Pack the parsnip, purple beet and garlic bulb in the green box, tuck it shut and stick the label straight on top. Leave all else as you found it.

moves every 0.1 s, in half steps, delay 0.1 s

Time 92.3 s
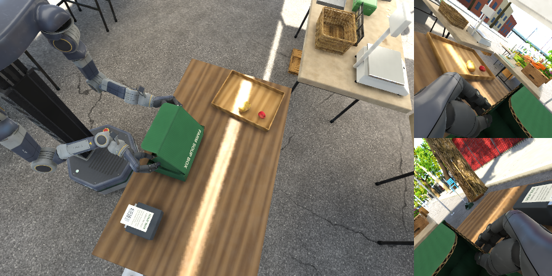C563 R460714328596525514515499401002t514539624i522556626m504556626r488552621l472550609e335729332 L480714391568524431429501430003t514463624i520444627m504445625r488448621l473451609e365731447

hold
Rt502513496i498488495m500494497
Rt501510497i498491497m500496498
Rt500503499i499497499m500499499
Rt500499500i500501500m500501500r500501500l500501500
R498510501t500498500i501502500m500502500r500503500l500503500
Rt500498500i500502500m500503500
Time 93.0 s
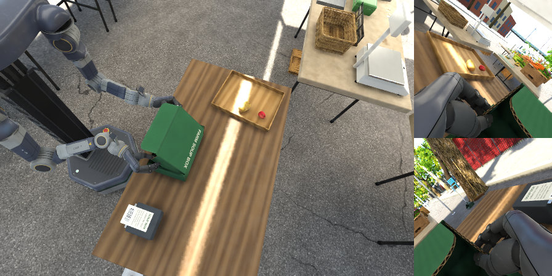C563 R459715328596525515516500401005t515537624i522557626m504556626r488552621l472550609e335729333 L480715391568524431429501430003t515463624i520445627m504446626r488448621l473451609e364731447

hold
Rr500501500l500501500
Ri500500499
Rt500498500i501503499m500503500r500504500l500504500
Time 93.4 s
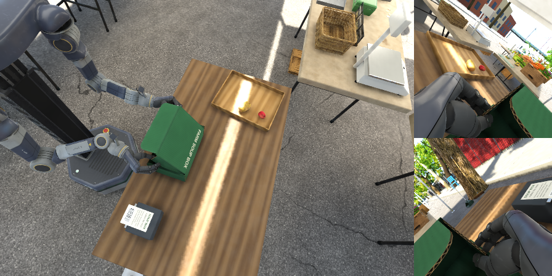C563 R459716328595526516516500401009t515535624i522559626m504558626r488554621l472553609e334729333 L480715391568524431429501430002t515463624i520445627m504446625r488448621l473451609e364731447

Rt500496500i500506499m500505500r500508501l500511500
Rt500496500i499504500r500508501l500510500
Rl500507500
Rt500496500i499502500m500503500r500505500l501507500 Lt502487496i500516494m500504498
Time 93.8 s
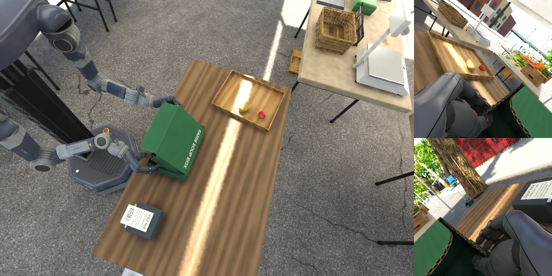C563 R459716328595526516517500401017t515531624i522564625m504563626r488562622l472562609e334729333 L480715391568524431428501430002t515463624i520445627m504446625r488448621l473451609e364731447

Rt500495500i499504500m500505500r500506500l501507500
hold
Rl500503500
Lt501488496i498516493
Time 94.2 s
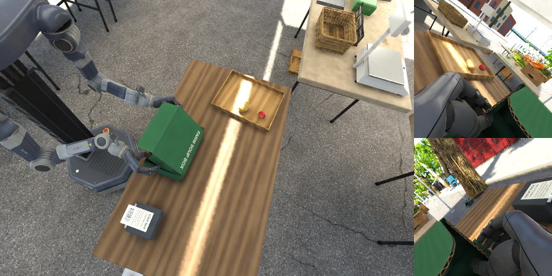C563 R459716328595526516517500401026t515527624i521567626m504568626r488568622l473570609e334729333 L480715390568524431428501430001t516462624i522446627m504447625r488448621l473451609e364731447

hold
R496498500t500497500i500503500m500502500r500502500l500503500
R491498501
R484498501500498500500t501496500i500503500m500503500r500503500l500503500
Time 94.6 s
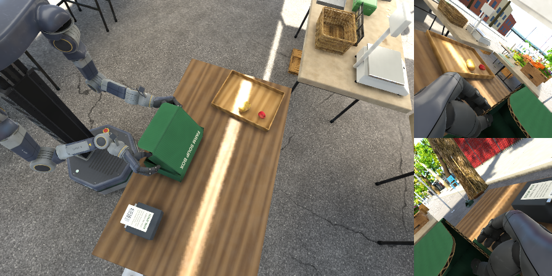C563 R459716328595526516517500401029t514525624i521569626m504569626r488570622l473572609e334729333 L480715390568524430428500430001t516462624i520446626m504447625r488448621l473451609e364731447

R474496500t501496501i500503500m500504500r500504500l500503500
R464494499500498500500t500496501i500503500l500503500
R458490493497496502500t500495500i500505500m500505500r500505500l500505500
R454482486489492502500t500497500i500503500m500502500r500502500l500503500
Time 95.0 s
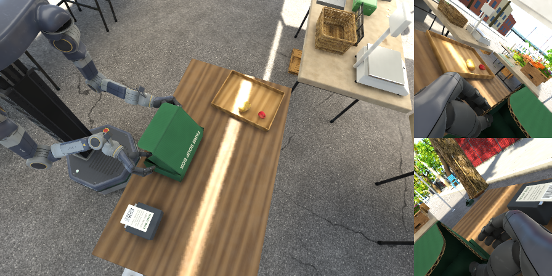C563 R453716328595527518518500402038t515520625i521573626m504573626r488574622l473575609e328730336 L480715390568524430428500430001t516462624i520446626m504447625r488448621l473451609e364731447

R456474478480488503500t500496500i500504500m500504500r500504500l500504500
R462466472476486503500t500498500i500502500m500502500r500502500l500502500
R470456474472484503500
R479448480469484503500i500499500
